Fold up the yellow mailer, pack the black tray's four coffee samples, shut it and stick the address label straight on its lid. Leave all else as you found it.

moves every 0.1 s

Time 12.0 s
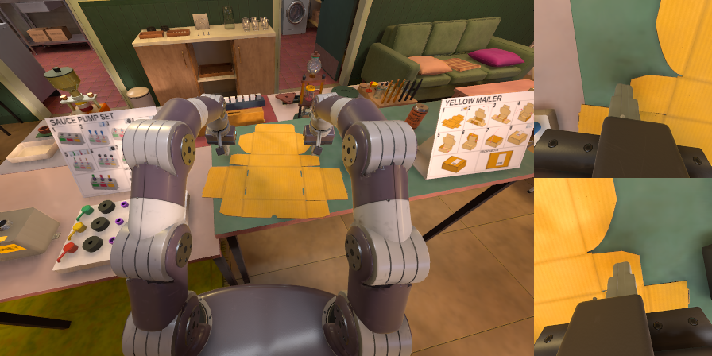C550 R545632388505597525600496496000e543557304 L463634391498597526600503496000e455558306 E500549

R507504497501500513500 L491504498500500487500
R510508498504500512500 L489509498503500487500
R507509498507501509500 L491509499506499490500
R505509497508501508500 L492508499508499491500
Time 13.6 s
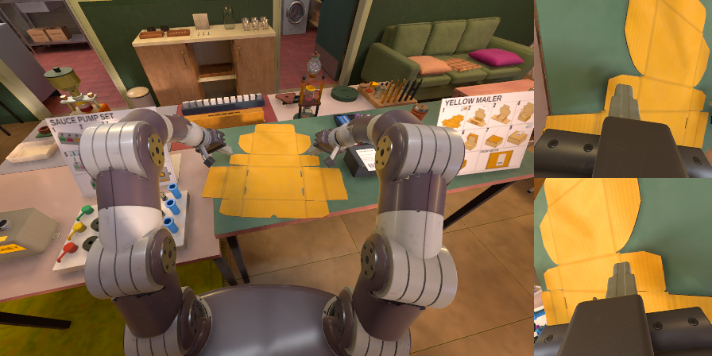C550 R541632388458577547587550497000e553555297 L468633391546578543587450497000e445555301 E500549

R481495500498499498500 L516496498499501502500
R481496500499499495500 L515496498499501504500
R481497499499499492500 L516497497499501507500
R481499499498499491500 L516500497498501509500
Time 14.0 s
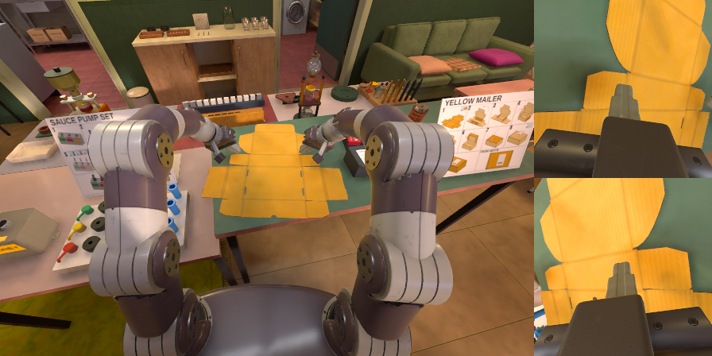C550 R533630388463582544590543497000e548553296 L475631390541581541590457496000e449554300 E500549

R482502499497499491500 L516503498498501509500
R482505499497499491500 L515506499498501509500
R483507499498500491500 L514507498498501508500
R484509499498500491500 L513509497499500508500
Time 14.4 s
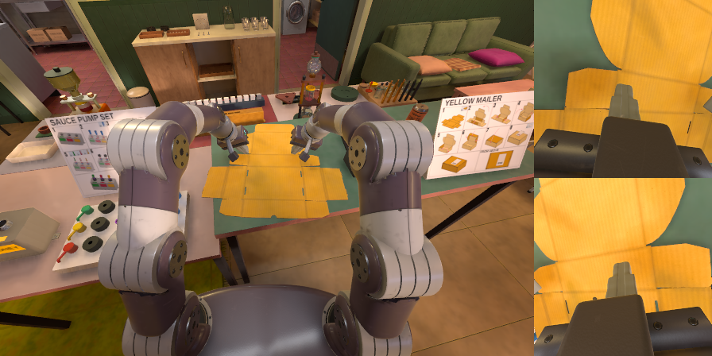C550 R526631388474588541595530496000e542554298 L483632390530588538595469496000e455554301 E500549

R486511498498500492500 L511512497499500508500
R488513498499500494500 L509514498499501506500
R490514499499499496500 L507514498499501504500
R493513499 L504513498
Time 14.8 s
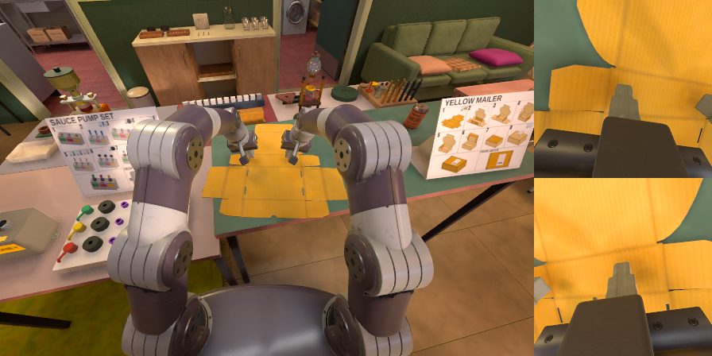C550 R521637388482591538598521496000e538556301 L487638390521591537598479496000e460556303 E500549

R496511498 L502511498
R498506498 L500506498
R499499499501501500500 L499500498
R500485499504501503500 L497486498504499497500
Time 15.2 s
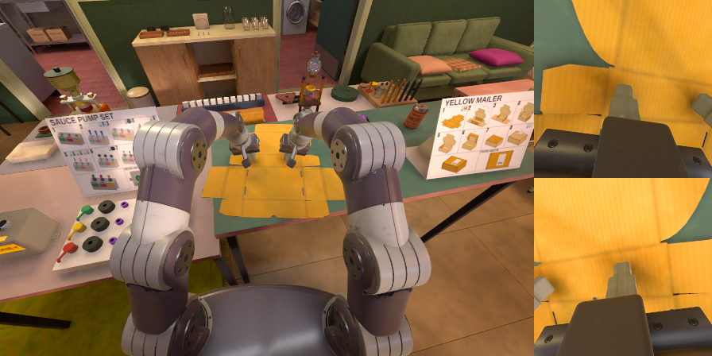C550 R520639388483591538598520496000e537557301 L488640390521591537598479496000e461557304 E500549

R503472498507501505500 L494472498507498494500
R510465497505501503500 L487464497505499496500
R516462498502501501500 L480463498
R518464499 L478466499
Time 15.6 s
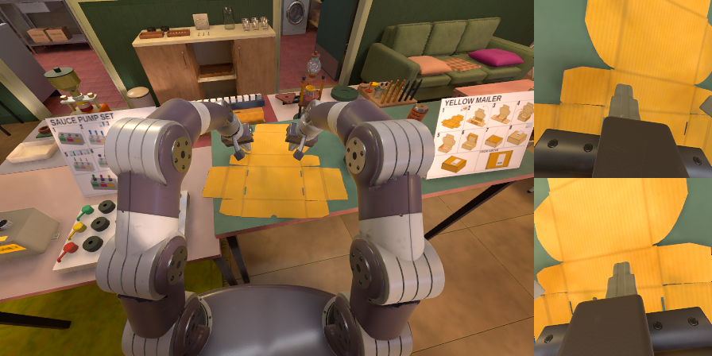C550 R525625388479587545597526497000e541551295 L484626390525587543597474496000e457551297 E500549

R516470498 L480470499
R509482498 L488483499
L495495499
hold
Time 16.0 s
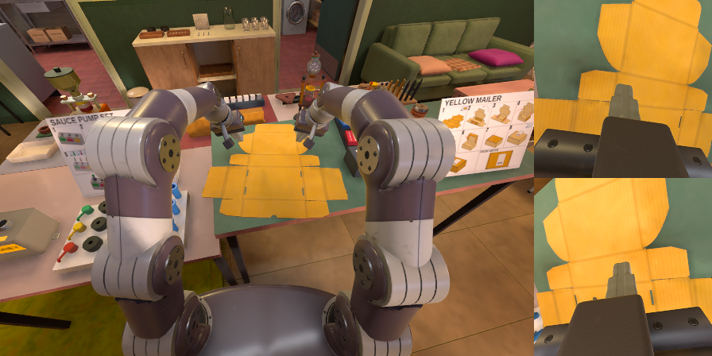C550 R530616388479587545597526496000e543549292 L479617390525587543597475496000e454549295 E500549

R498501499
hold
hold
R498501498 L498501497
R497501497 L498502497
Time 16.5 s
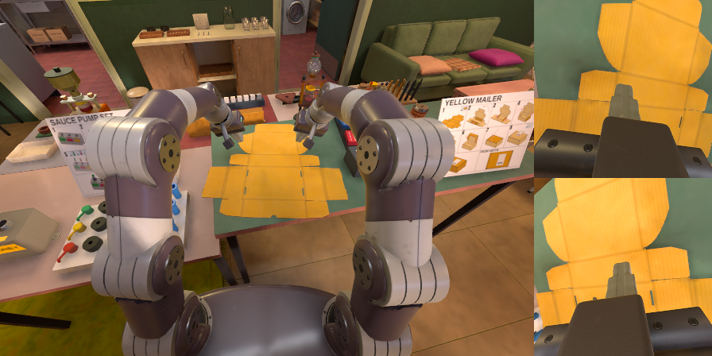C550 R530616388479587545597526496000e543549292 L478617390525587543597475496000e454549295 E500549

L498502497
hold
hold
R517510498496500494500 L487510499497500505500
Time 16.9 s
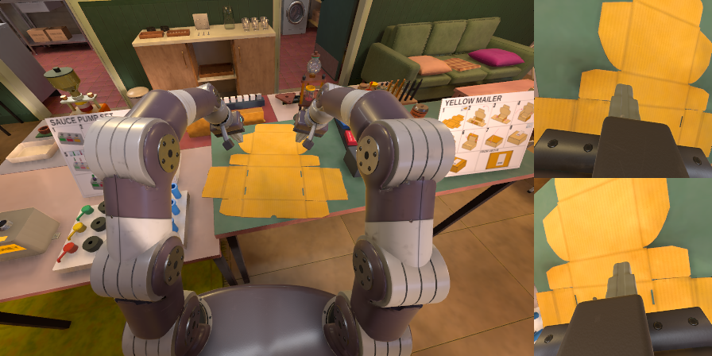C550 R529616388479587545597526496000e543549292 L478618390525587543597475496000e454549295 E500549

R535520497492499488500 L476520500493501512500
R541523498490499486500 L473525501491501514500
R541523497490500486500 L473524500491501514500
R537524496491500487500 L474525499492501513500
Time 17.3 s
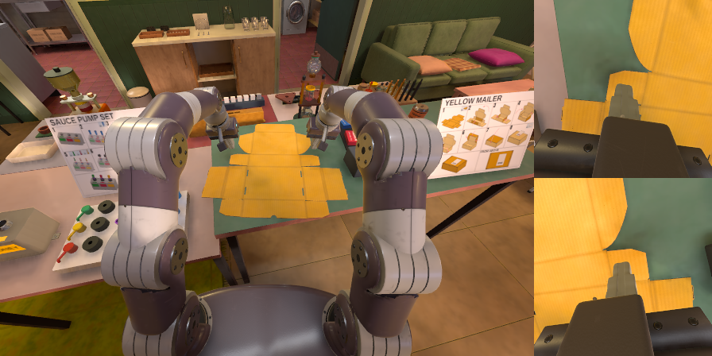C550 R546625387495595532600507495000e545553298 L468627390508595531600493496000e454554302 E500549

R532525496493499490500 L478526499494501510500
R522528497496500494500 L484528499497500506500
R511528497 L490528499
R502523497 L496523499
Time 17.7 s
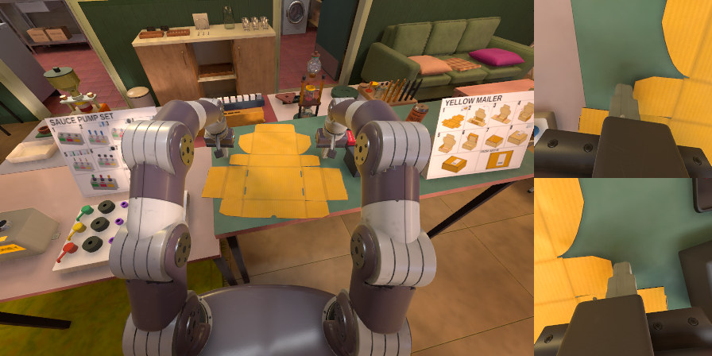C550 R557637386504597525600497496000e548558303 L461639391498597526600503496000e454559307 E500549

R498516498 L499516498
R496509498 L502509498
R494503499 L504504498
R493500499 L505501498
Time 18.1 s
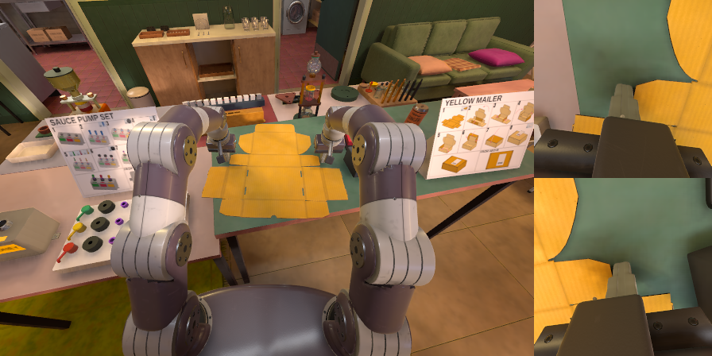C550 R556641386504597525600497496000e547559305 L462643391498596526600503496000e455560308 E500549

R492500498 L505500498
L503500498
hold
hold
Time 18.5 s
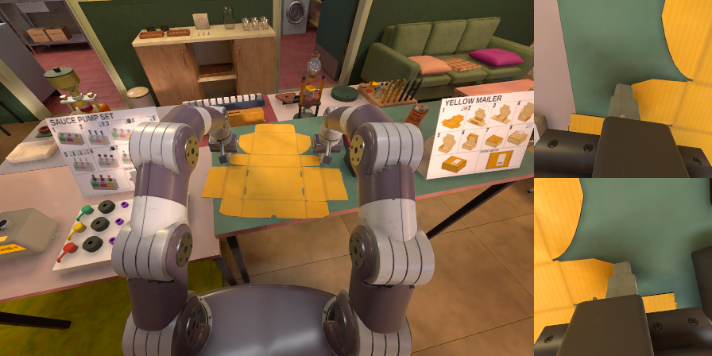C550 R555641386505597525600496496000e547559305 L463643391497596526600504496000e456560308 E500549

hold
R496499499 L501500498500500498500
R496497499500500503500 L501498498500500496500
R495494498501500506500 L502496498501500494500
R495492498502500509500 L503494498502500491500
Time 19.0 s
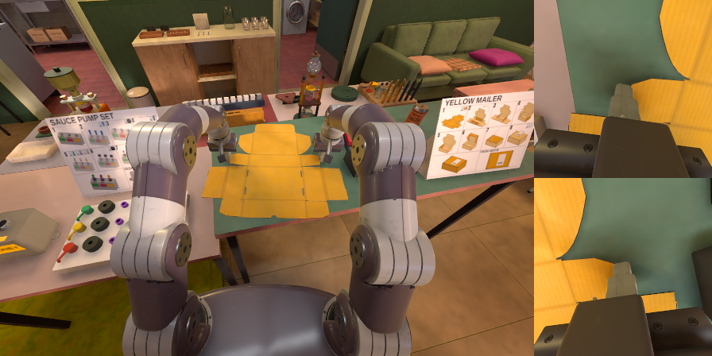C550 R554640386501597526600500495000e548558304 L464642391502596527600499496000e455560308 E500549

R494492498505500512500 L504493498503500487500
R493492499507500514500 L505492498505500485500
R493492499507501513500 L504493498506499486500
R494494499506502512500 L504495498506499487500
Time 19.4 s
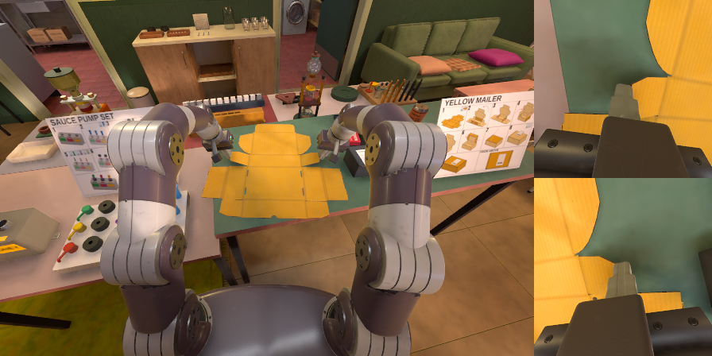C550 R553636387484593534598519496000e551556300 L465638391520592533598480496000e450557305 E500549

R495496499506502511500 L504497498506499488500
R495496499506501510500 L503497498505499489500
R494496498505501510500 L503496498504499490500
R493495498505502510500 L503496498504499490500
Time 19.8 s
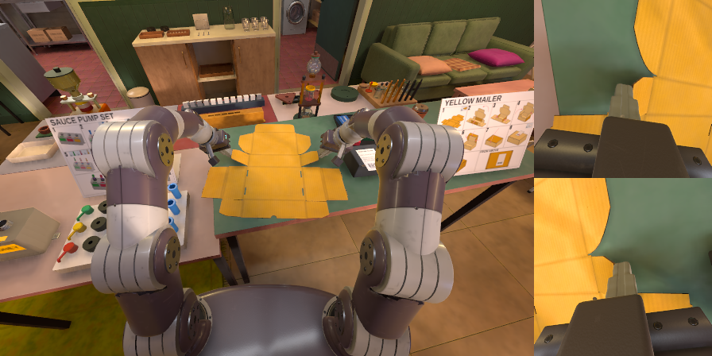C550 R551634387470586542594534496000e554555298 L467636391533585540594465496000e447555302 E500549

R494495499504502509500 L503495498504499490500
R494495499504501509500 L504495498503499491500
R488495499502500508500 L510495497501499492500
R481496498500500507500 L516495497500500493500
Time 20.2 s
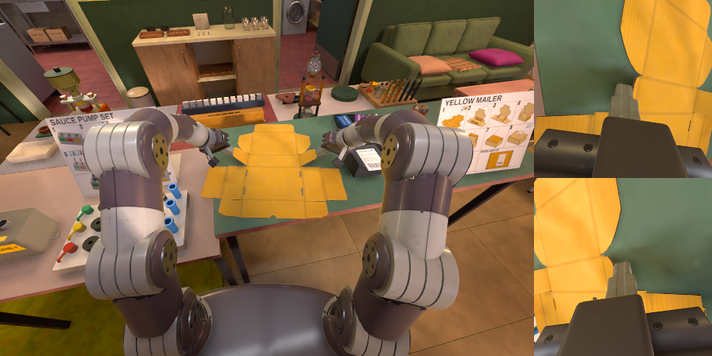C550 R548632387460579547588547496000e555554296 L470633390544579544588453497000e446555301 E500549

R479495499499500503500 L518495497499501496500
R480495500499499499500 L516496498498501501500
R481495500499499495500 L515497498499501505500
R482497499498499492500 L516498498499501507500
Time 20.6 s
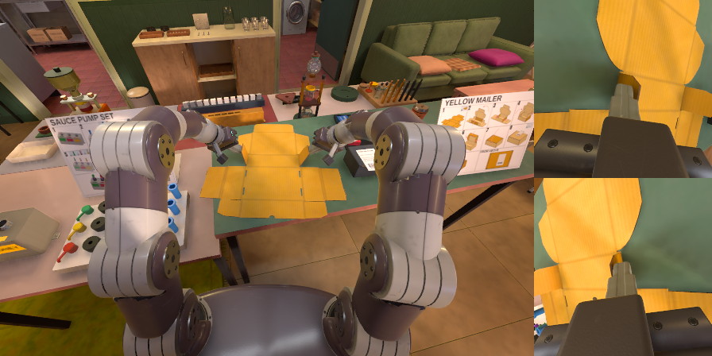C550 R540630387460580545589546496000e551553296 L478631390543580542589454497000e450554300 E500549

R481499499498499491500 L516499497498501508500
R481502500498499491500 L516502498498501509500
R482505499497499491500 L515504498498501509500
R483507499497500491500 L514507498498501508500
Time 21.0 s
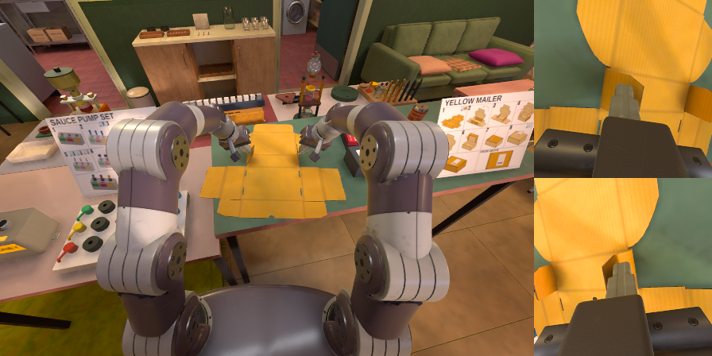C550 R532630387471586541594533496000e546553297 L485631390533586539594466496000e456554301 E500549

R484510499498500492500 L513510498499501508500
R486511499499499492500 L512512498499500508500
R488514499499499494500 L510514498499500506500
R490515499499500496500 L507514498499501503500
